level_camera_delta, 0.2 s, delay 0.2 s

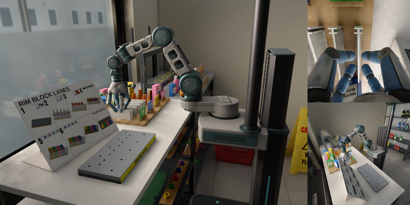R -207 447 1271, 1 100 0, -91 0 -42, 26, tips 0 -23 158, 22 0 157, 0 22 157, -22 0 157. Base. Camera 1395, -1 31 95, 100 4 0

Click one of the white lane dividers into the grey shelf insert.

R501515500500500500501t500500499i500500500m500500500r500500500 B500500500
